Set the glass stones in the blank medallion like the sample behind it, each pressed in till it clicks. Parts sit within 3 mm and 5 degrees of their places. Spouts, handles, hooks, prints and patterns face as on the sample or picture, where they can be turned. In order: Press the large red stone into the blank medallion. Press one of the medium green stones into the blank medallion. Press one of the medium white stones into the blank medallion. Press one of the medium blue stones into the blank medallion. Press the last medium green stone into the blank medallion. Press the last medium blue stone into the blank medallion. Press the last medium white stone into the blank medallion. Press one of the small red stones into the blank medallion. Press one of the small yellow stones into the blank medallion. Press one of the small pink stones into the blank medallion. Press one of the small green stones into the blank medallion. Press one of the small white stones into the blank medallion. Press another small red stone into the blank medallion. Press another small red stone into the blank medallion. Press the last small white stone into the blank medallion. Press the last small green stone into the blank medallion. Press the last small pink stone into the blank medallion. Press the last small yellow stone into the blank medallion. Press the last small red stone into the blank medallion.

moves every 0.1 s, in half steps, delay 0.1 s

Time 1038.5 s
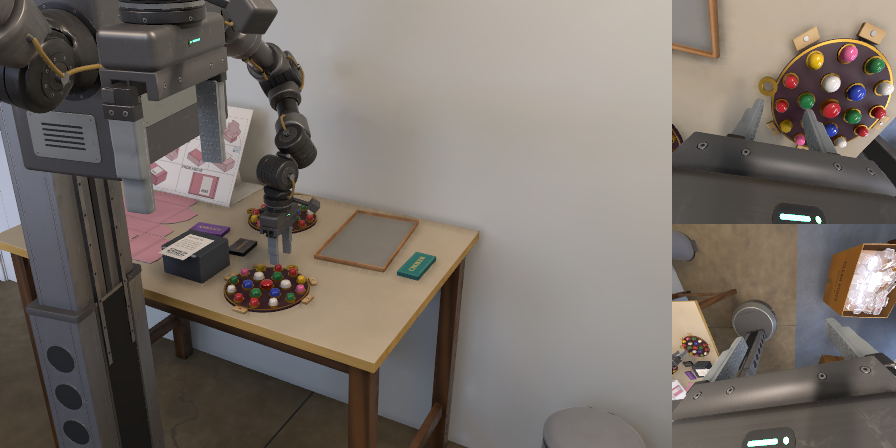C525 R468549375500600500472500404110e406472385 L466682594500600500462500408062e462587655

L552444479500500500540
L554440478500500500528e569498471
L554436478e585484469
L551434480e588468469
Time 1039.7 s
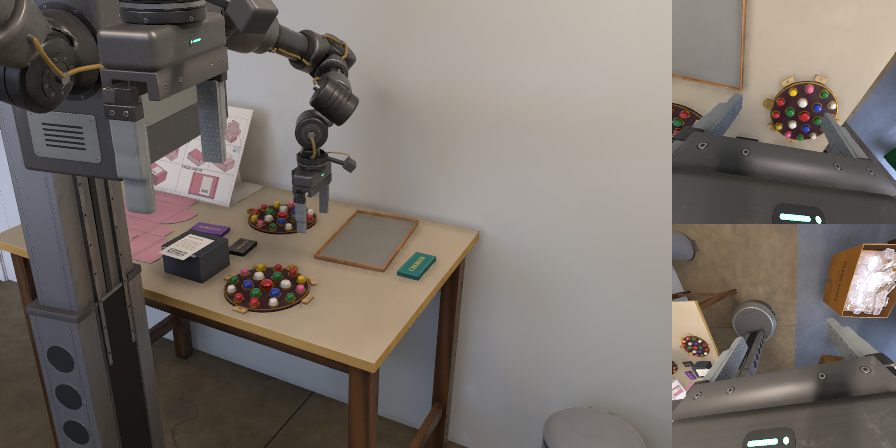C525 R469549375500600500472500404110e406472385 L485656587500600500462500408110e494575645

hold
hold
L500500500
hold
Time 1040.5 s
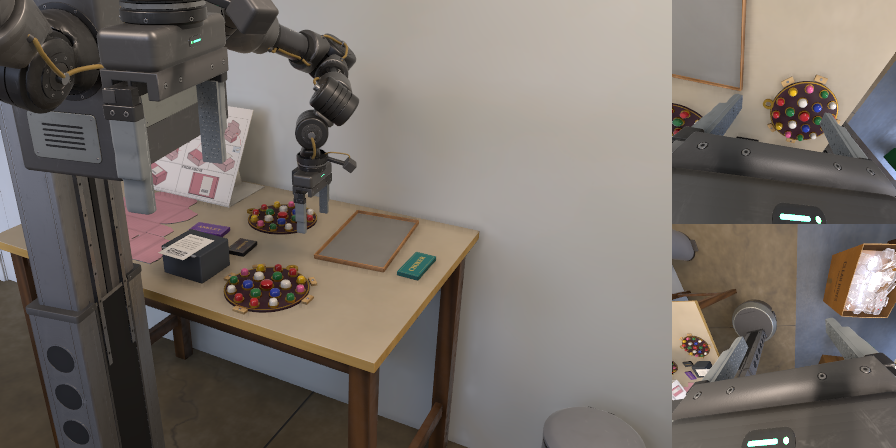C525 R469549375500600500472500404110e406472385 L485656587500600500462500408110e493575645

done
